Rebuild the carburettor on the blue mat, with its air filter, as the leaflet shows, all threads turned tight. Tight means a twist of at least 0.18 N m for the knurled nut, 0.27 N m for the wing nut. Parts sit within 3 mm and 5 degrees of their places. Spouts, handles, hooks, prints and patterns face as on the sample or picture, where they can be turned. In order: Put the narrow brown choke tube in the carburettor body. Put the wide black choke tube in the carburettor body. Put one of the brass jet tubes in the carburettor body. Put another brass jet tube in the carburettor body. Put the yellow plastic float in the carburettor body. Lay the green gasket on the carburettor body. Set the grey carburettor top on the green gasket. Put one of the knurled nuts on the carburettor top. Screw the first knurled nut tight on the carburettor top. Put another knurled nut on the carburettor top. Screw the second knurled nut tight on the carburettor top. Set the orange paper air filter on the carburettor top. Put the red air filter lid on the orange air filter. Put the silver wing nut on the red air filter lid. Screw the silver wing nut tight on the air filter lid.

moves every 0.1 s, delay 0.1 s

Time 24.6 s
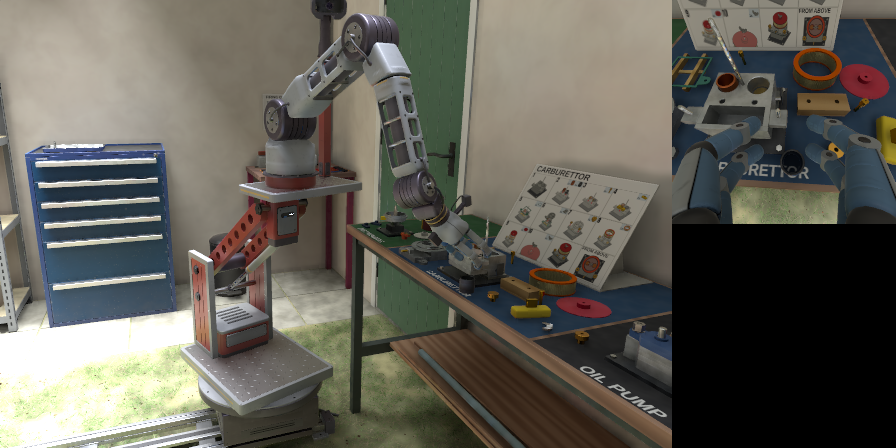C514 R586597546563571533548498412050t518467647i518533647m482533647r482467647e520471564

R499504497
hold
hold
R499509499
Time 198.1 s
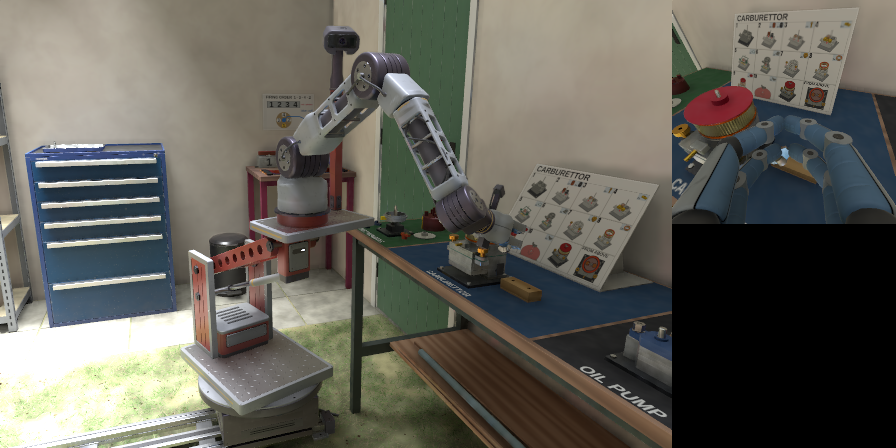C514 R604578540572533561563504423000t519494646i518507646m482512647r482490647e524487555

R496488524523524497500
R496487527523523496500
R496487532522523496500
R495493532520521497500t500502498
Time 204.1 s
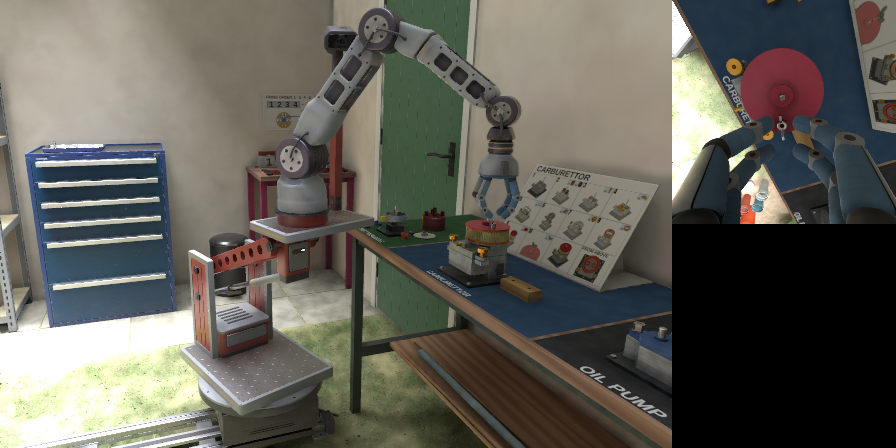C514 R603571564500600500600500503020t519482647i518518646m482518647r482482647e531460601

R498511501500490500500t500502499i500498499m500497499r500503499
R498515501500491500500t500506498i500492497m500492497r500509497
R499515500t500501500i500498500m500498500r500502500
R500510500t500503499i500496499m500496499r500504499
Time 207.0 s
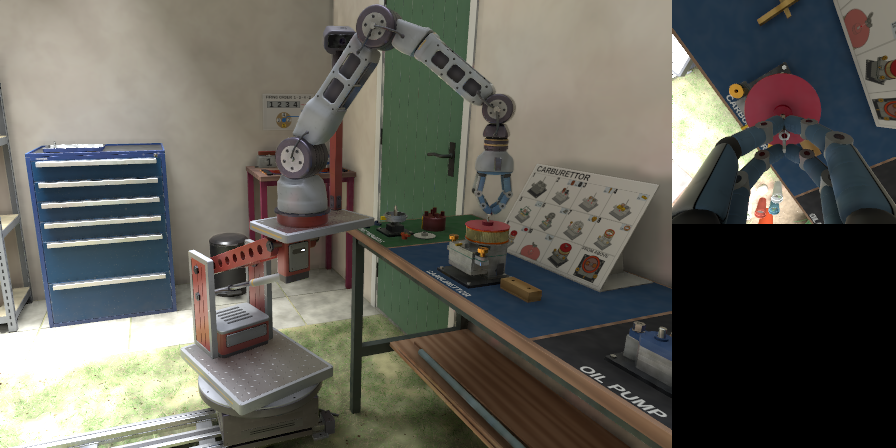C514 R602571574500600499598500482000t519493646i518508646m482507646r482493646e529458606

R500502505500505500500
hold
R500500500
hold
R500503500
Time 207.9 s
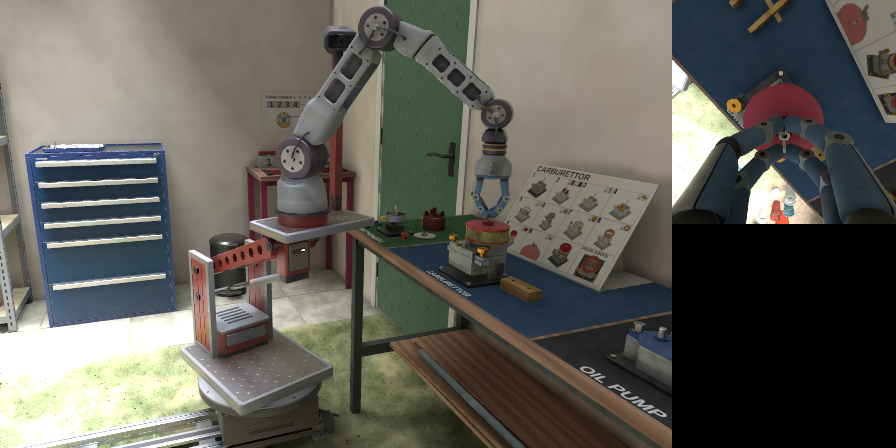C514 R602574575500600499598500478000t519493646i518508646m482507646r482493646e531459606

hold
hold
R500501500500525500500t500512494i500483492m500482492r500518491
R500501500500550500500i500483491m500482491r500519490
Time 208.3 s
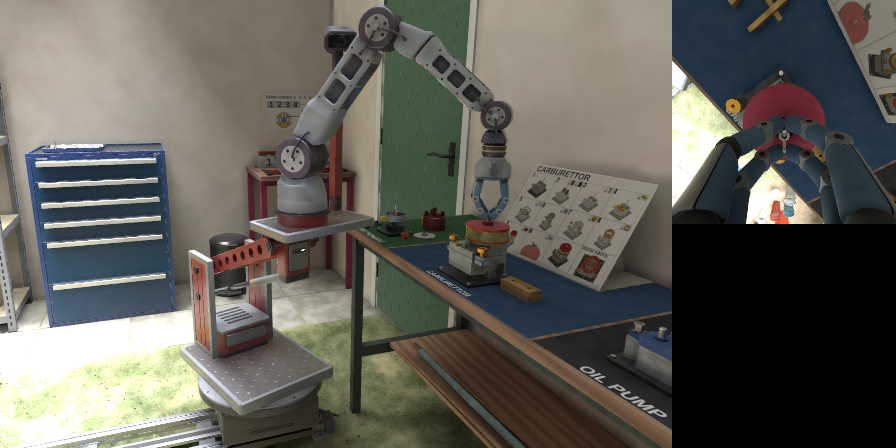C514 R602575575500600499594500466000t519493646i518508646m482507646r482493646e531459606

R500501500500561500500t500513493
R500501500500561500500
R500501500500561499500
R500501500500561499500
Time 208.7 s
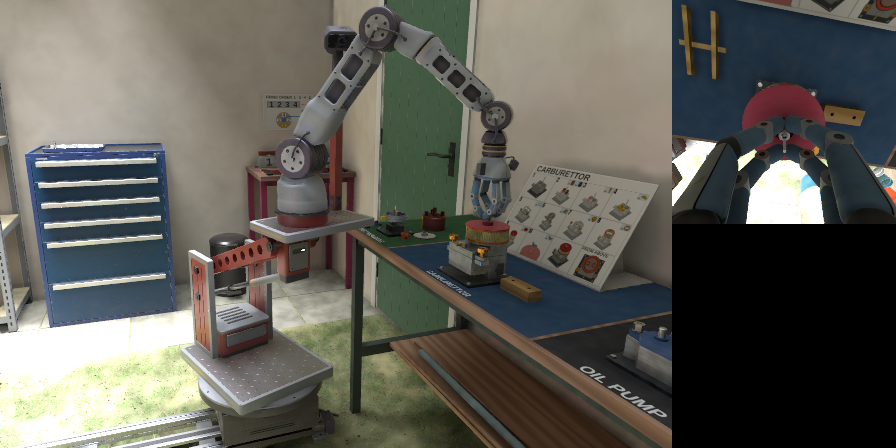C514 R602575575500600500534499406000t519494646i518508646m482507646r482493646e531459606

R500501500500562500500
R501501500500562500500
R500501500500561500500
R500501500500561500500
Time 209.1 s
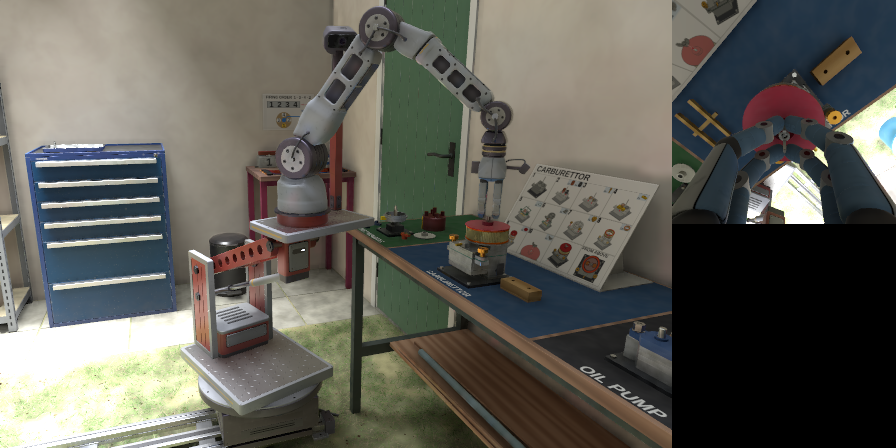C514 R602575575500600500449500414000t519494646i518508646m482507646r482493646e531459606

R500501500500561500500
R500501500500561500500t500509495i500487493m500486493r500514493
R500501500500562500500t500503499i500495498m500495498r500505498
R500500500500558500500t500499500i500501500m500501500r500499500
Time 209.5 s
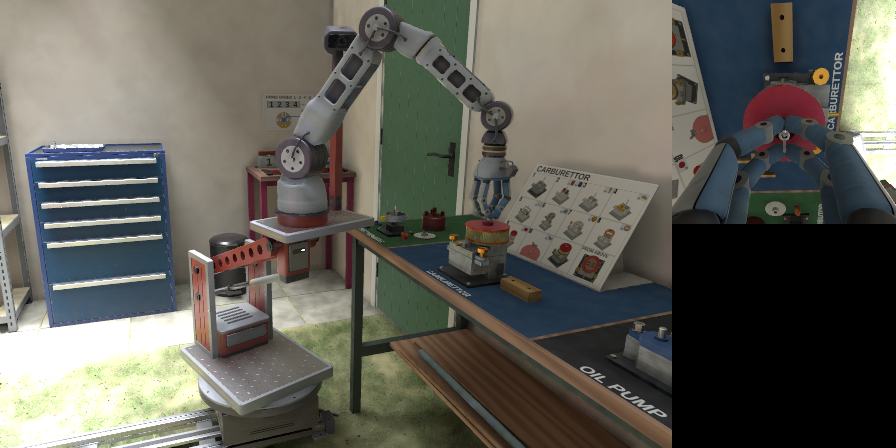C514 R602575575500600500401500485000t519493646i518508646m482508646r482493646e531459606

R500493500500537500500
R500488500500510500500i500501500
R500489500500477500500t500500499i500501500m500500499r500499500
R500496500500452500500t500497500i500503500m500503500r500496500
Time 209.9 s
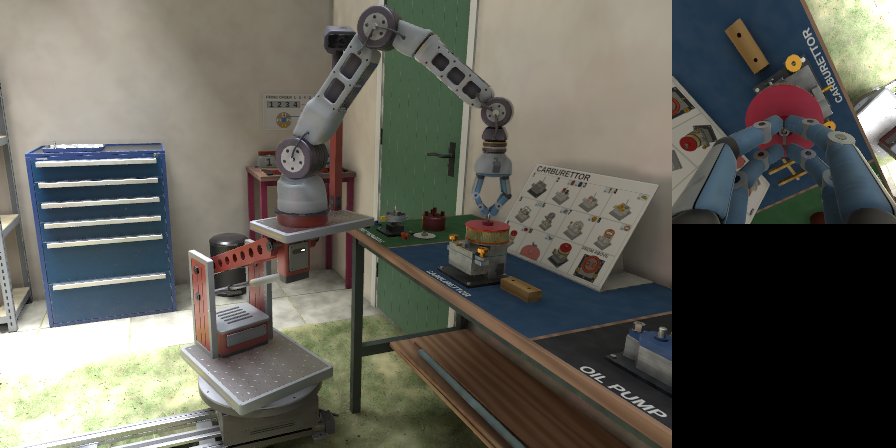C514 R602571575500600500400500504001t519492646i518509646m482509646r482492646e529458606

R500499500500441500500t500495500i500504500m500504500r500495500
R500500500500438500500t500496501i500503501
R500500500500438500500m500502500
R500500500500438500500
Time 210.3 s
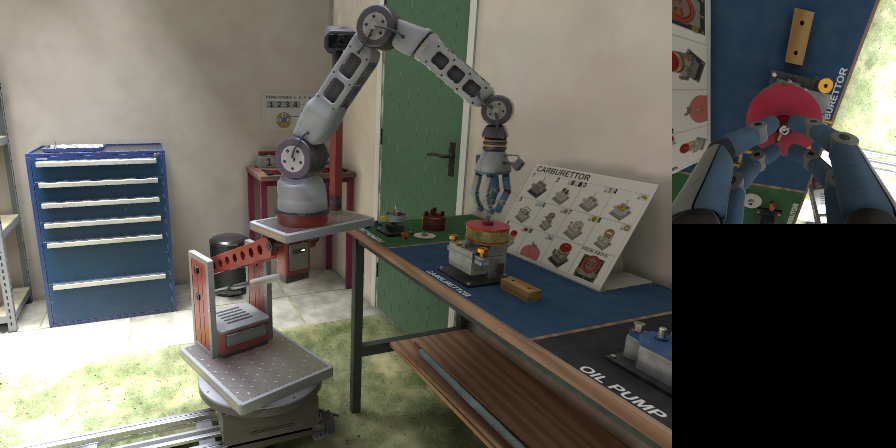C514 R602571575500600500433500426010t519487647i518513647m482512646r482487646e529458606

R500500500500438500500
R500500500500438500500
R500500499500438500500
R500500499500437500500
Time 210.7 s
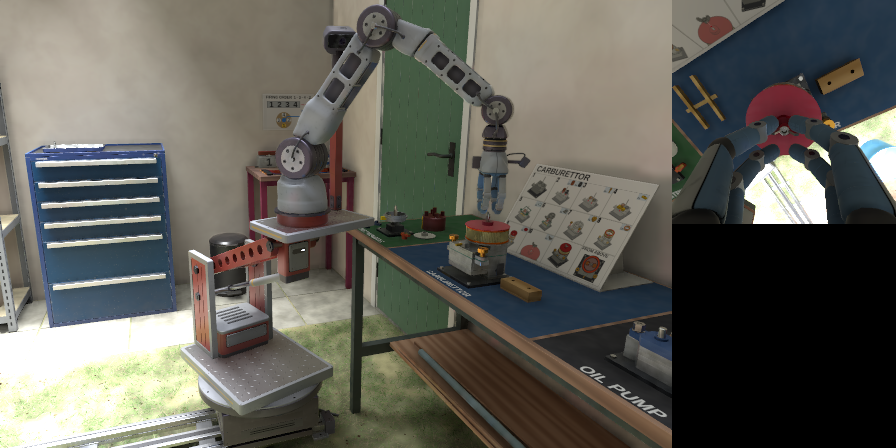C514 R602571575500600499516499401010t519487647i518513647m482513646r482487646e529458606

R500500500500437500500
R500500500500438500500
R500500500500438500500
R500501500500442500500t500502500i500498500m500499500r500501500
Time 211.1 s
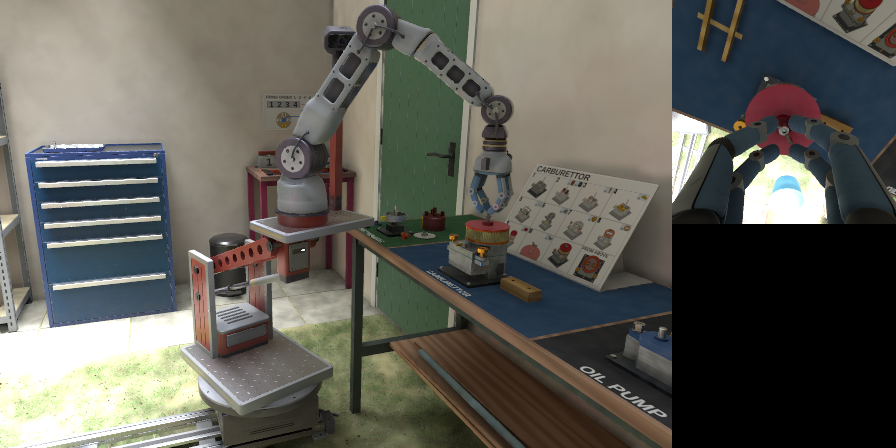C514 R602571575500600499587499451010t519487647i518513647m482513646r482487646e529458606

R500507500500463500500t500506500i500495500m500496500r500504500
R500513500500490500500i500494500
R500511500500522500500t500506500i500494500m500496500r500505500
R500504500500547500500t500500499i500495499m500496500r500505500
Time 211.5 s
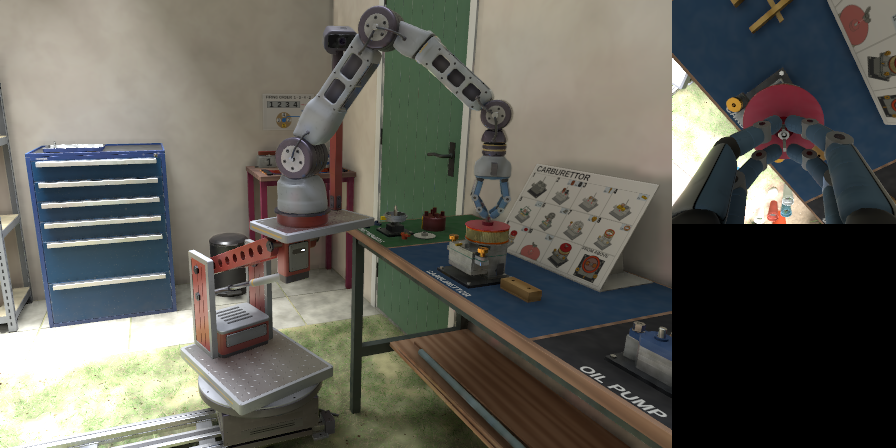C514 R602575575501600499595499469001t519492647i518508647m482510646r482491646e531459606

R500501500501560500500i500499499m500501500r500505500
R500501500501562500500t500506498i500495498m500496499r500503499
R500501500500562500500t500512496i500489495m500488495r500509495
R500501500500562500500t500516493i500482491m500480490r500515491
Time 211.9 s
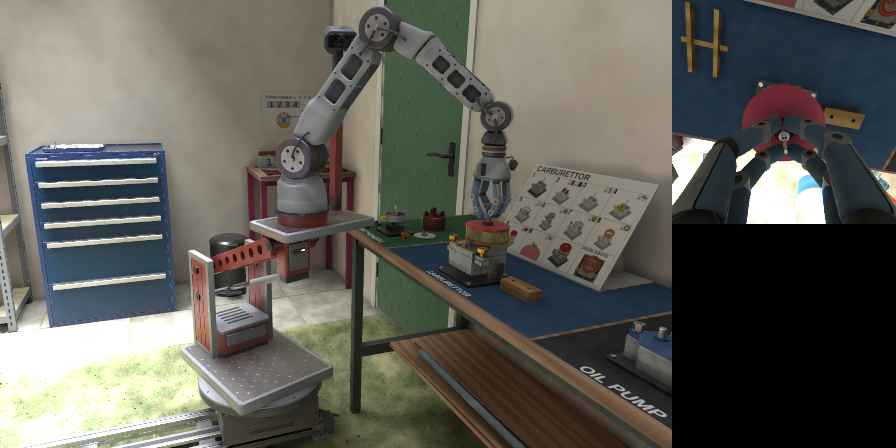C514 R602575575500600500537500407000t519492647i518507647m482509647r482493646e531459605

R500500500500563500500t500516492i500479489m500480489r500517490
R500500500500563500500m500481490r500517491
R500500500500562500500t499514493
R499500500500562500500
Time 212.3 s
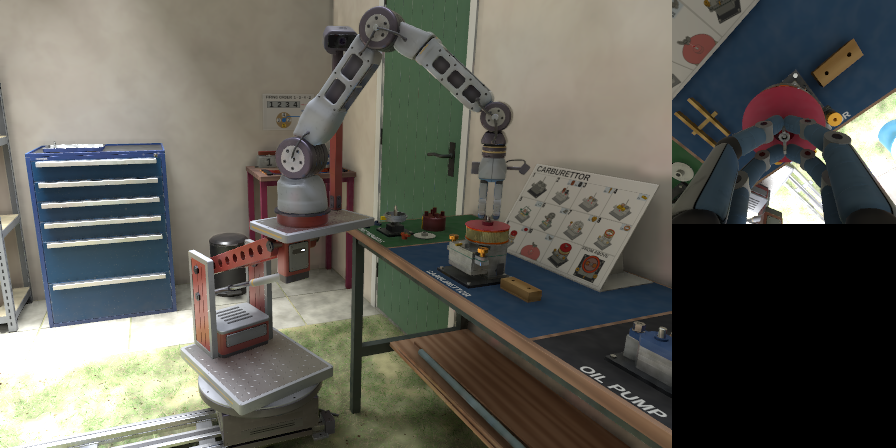C514 R602575575501600500451500413000t519493647i518507646m482508646r482494646e531459606

R499500500500562500500
R500500500500562501500t500511495i500484493m500486493r500513494
R500500500501562501500t500504498i500495498m500495498r500504498
R500499501501559500500t500499500i500501500m500501500r500499500
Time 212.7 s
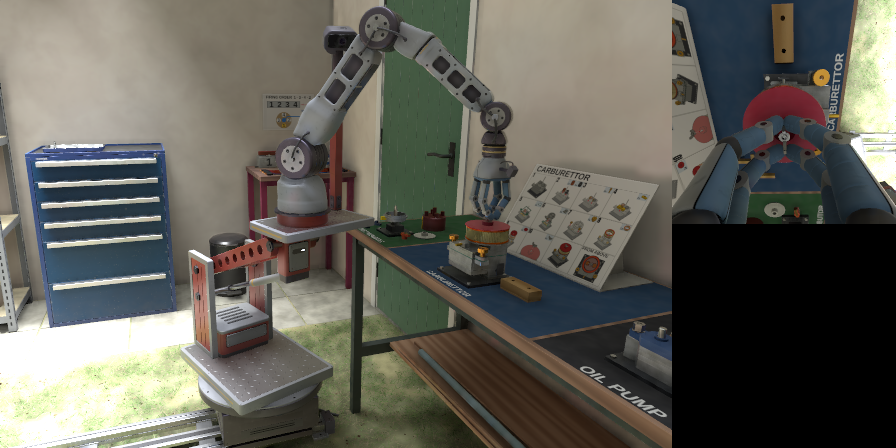C514 R602575575500600500401500484000t519493647i518507647m482508646r482493646e531459605

R500493501500538500500
R500487500500511500500i500501500
R500489500500477500500t500500499m500500499r500499500
R499495500500452500500t500497500i500504500m500503500r500497500
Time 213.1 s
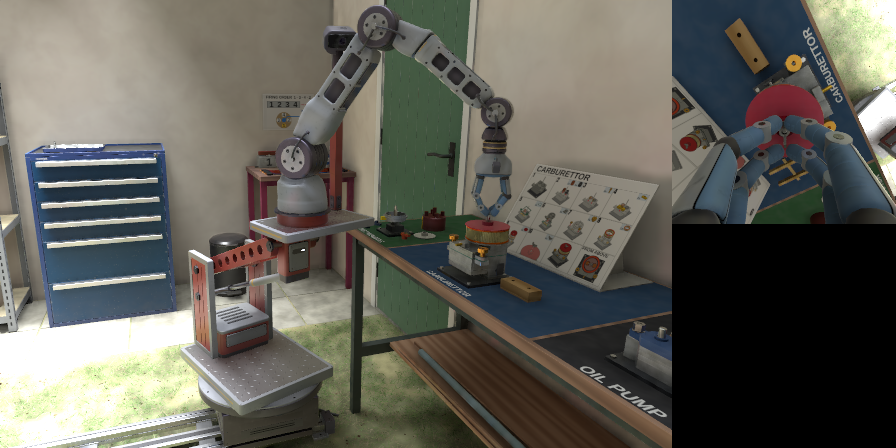C514 R602571575501600500400501504001t519491647i518508647m482509646r482492646e529458606

R500500500500440500500t500495500i500505500m500505500r500495500
R500500500500438500500m500503501
R500501500500438500500
R500500500500438500500
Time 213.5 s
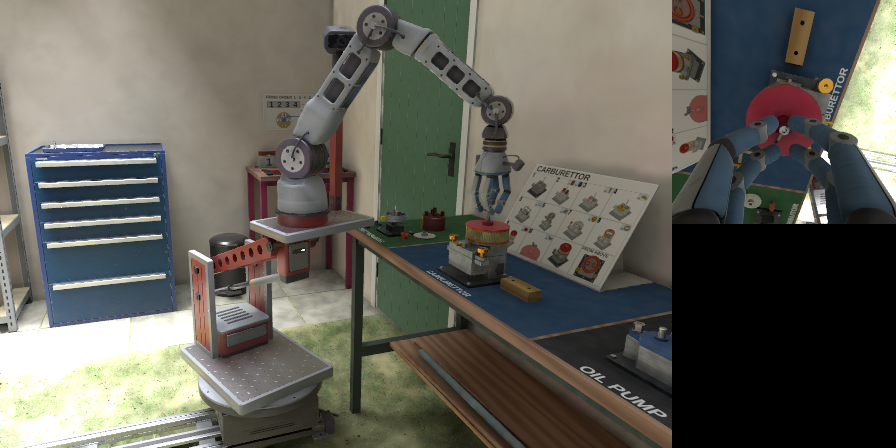C514 R602571575500600500433500426010t519487647i518513647m482513647r482488646e529458606

R500500500500438500500r500499501
R500500500500438500500
R500500500500438500500
R500500499500438500500
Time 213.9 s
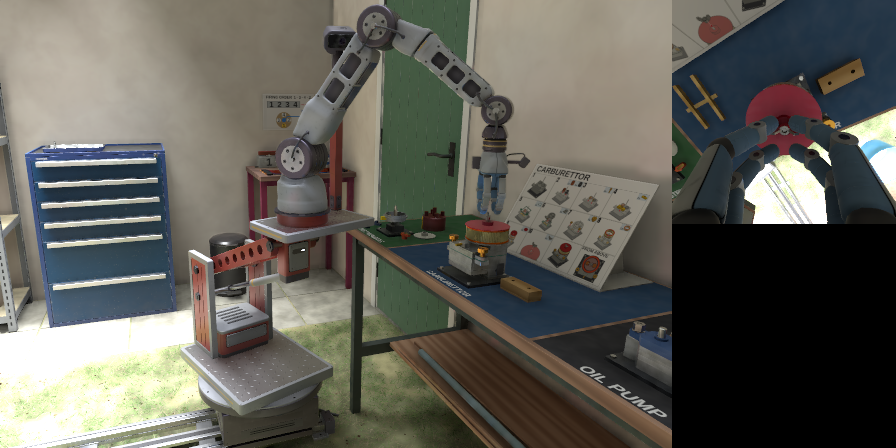C514 R602571575500600500516500401011t519486647i518513647m482513647r482486647e529458606

R500500500500438500500
R500500500500438500500
R500500500500437500500
R500500500500442500500
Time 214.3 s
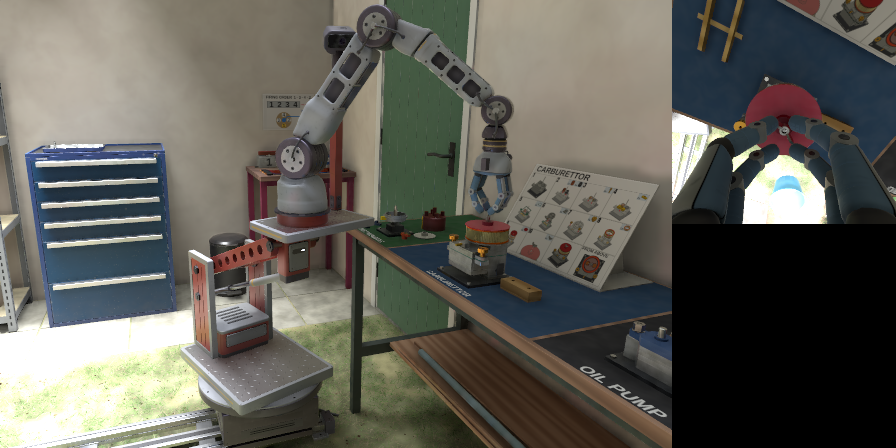C514 R602571575500600499587500451011t519486647i518513647m482513647r482486647e529458606

R500500500500463500500
R500500500500485500500
hold
hold
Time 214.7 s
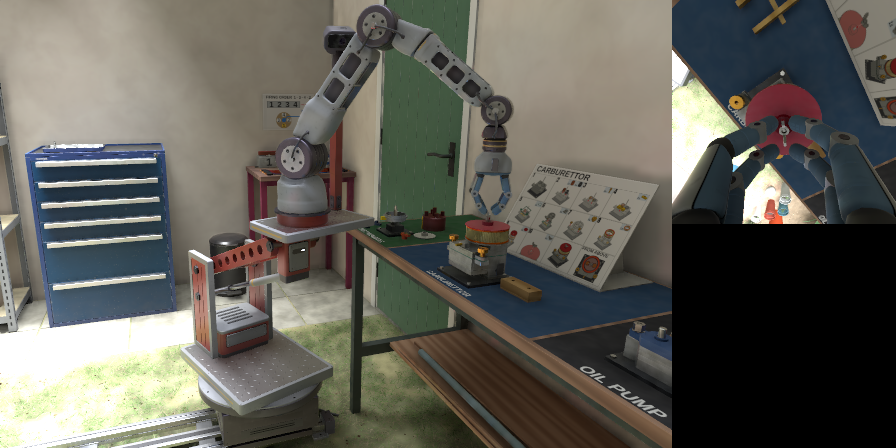C514 R602571575500600499599500483011t519486647i518513647m482513647r482486647e529458606

R500507500t500502500i500498500m500498500r500503500
R500513500500505500500t500505500i500494500m500495500r500506500
R500511500500525500500t500505500m500495500
R500504500500547500500t500505500i500494500m500494500r500506500
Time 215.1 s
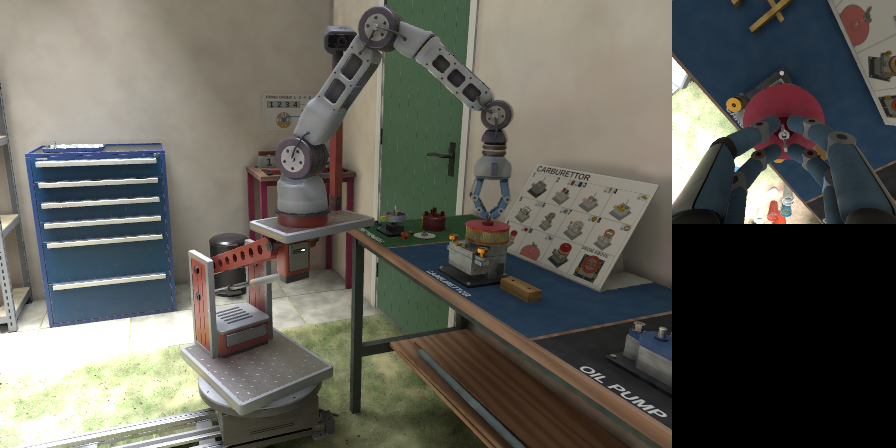C514 R602575575500600499595500469003t519490647i518509647m482510647r482491647e531459606

R500501500500559500500t500502499i500497498m500496498r500504498
R500501500500562500500t500507497i500490495m500489495r500510495
R500501500500563500500t500512494i500483491m500483491r500517491
R500500500500563500500t500513493i500482490m500480489r500518490
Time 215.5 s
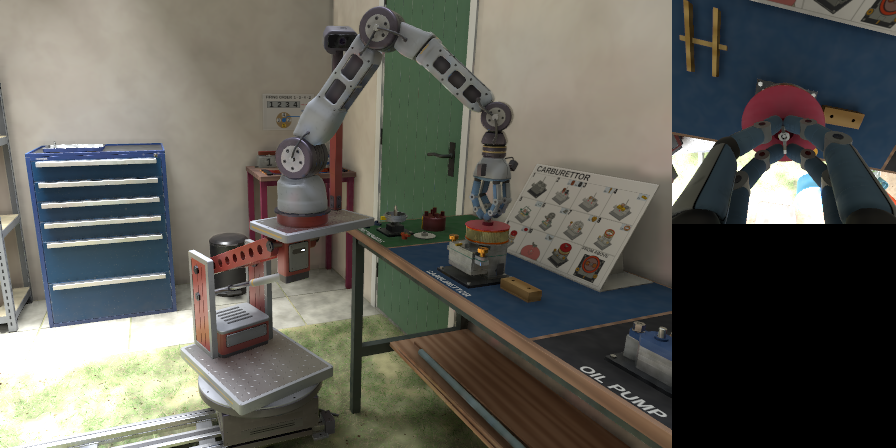C514 R602575575500600500537500407000t519492646i518507646m482508646r482494646e531459605

R500500500500562499500i500482491m500481490
R500499500500562499500r500517491
R500499500500562500500
R500499500500562500500
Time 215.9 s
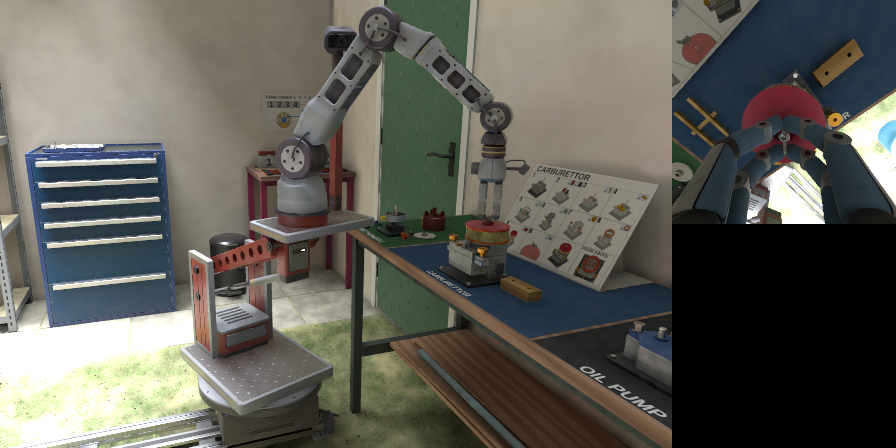C514 R602575575501600500451500413000t519492646i518506646m482508646r482494646e531459605

R500499500500563500500
R500499500500563500500t500509496i500487494m500486494r500513494
R500499500500562500500t500503499i500495498m500495498r500505498
R500498501500558500500t500499500i500501500m500501500r500499500
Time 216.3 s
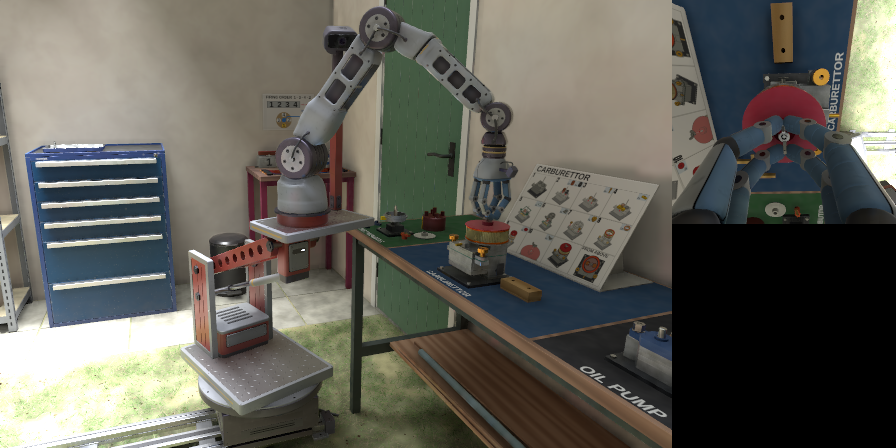C514 R602575575500600500401500485000t519492646i518507646m482509646r482494646e531459605

R500492501500537500500
R500487500500511500500t500500499
R500489500500478500500t500500499i500501499m500500499r500499499
R500496500500452500500t500497500i500504500m500503500r500495500
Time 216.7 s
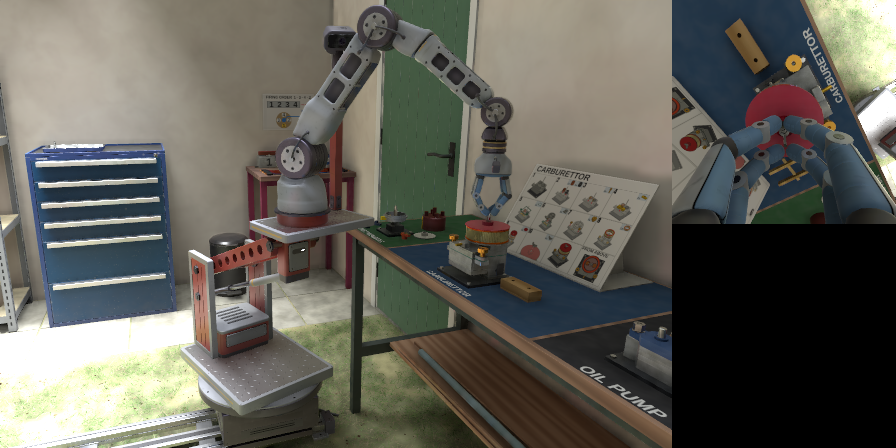C514 R602571575501600500400501504001t519491646i518508646m482510646r482493646e529458606

R500500500500440500500i500505501
R499500500500438500500r500496501
R499500500500438500500t500499501i500503501
R500500500500438500500m500501500
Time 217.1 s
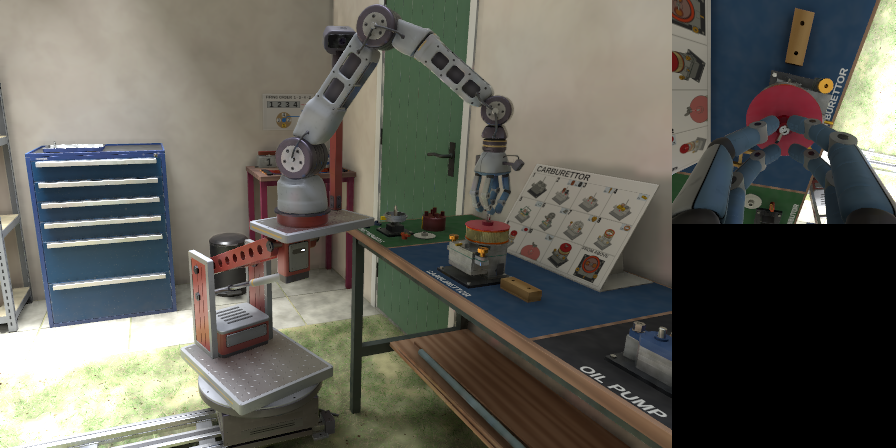C514 R602571575501600500433500426009t519487646i518512647m482513646r482488646e529458606

R500501499500438500500r500499500
R500501500500438500500
R500500500500438500500
R500500500500438500500
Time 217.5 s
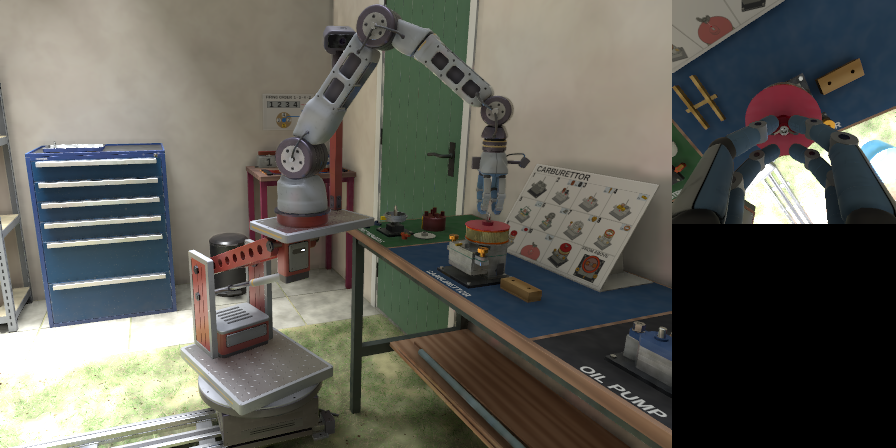C514 R602571575500600500516500401010t519487647i518513647m482513646r482487646e529458606

R500500499500438500500
R500500500500438500500
R500500500500437500500
R500501500500441500500t499503500i500498500m500499500r500501500
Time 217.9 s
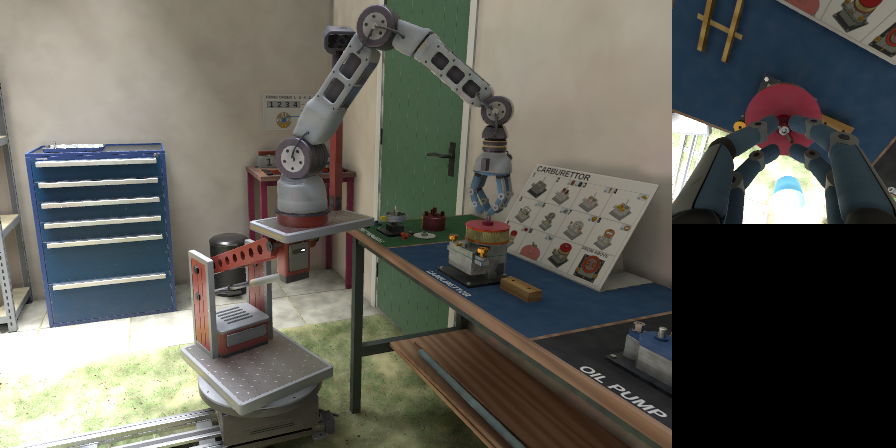C514 R602571575500600500587500451010t519487647i518513647m482513646r482487646e529458606

R500507500500463500500t499506500i500495500m500495500r500504500
R500513500500490500500t500506500i500495500
R500510500500522500500t500506500i500494500m500495500r500504500
R500504500500547500500t500500499i500494500m500498500r500505500
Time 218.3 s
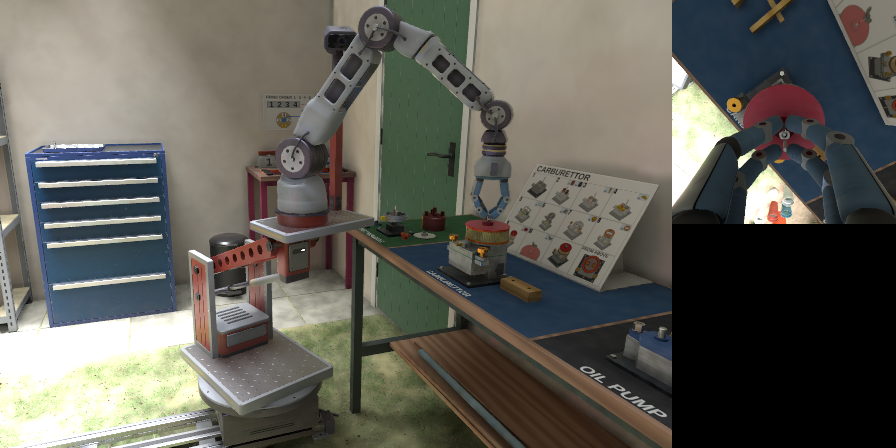C514 R602575575500600500595500469001t518492648i518509647m482509647r482491646e531459605

R500501500500560500500i500499499m500501500
R500501500500563500500t500504498i500497498m500497499r500501499
R500501500500563500500t500511497i500491496m500489496r500506497
R500500500500562500500t500516494i500484492m500481491r500513493
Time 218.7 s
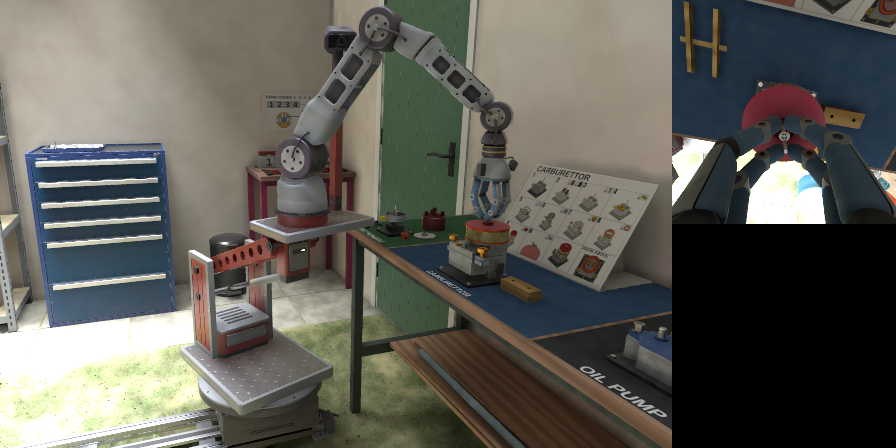C514 R602575575500600500537500407000t518492647i518508647m482509647r482493646e531459605

R500500500500562500500t500517492i500479489m500479489r500518490
R500500500500562500500t500515492i500478489m500481490
R500500500500562500500
R500500500500562500500
